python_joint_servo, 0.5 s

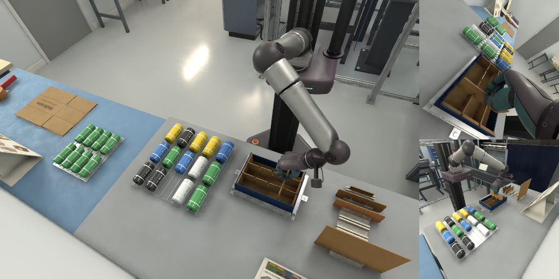R joints 9 68 53 82 103 -95 -27, 556 84 101, -2 -3 -100, -4 -100 4, 0, tips 15 40 124, 22 53 124, 7 52 125, -10 43 56, -20 38 54. Torso joints 756. Base. Camera 1073 85 955, -55 -31 -78, -37 92 -11
arm.servo_j([0.156, 1.185, 0.927, 1.424, 1.800, -1.660, -0.473])
arm.gripper.move(0.000)
arm.move_thumb(0.015, 0.040, 0.124)
arm.move_index(0.022, 0.053, 0.124)
arm.move_middle(0.007, 0.052, 0.125)
arm.move_ring(-0.010, 0.043, 0.056)
arm.move_little(-0.020, 0.038, 0.054)
torso.move(0.756)
base.move(0.000, 0.000, 0.000)

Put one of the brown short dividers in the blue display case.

arm.servo_j([0.140, 1.246, 0.892, 1.409, 1.768, -1.619, -0.447])
arm.move_thumb(0.017, 0.062, 0.114)
arm.move_index(0.021, 0.043, 0.120)
arm.move_middle(0.005, 0.039, 0.119)
arm.move_little(-0.019, 0.038, 0.054)
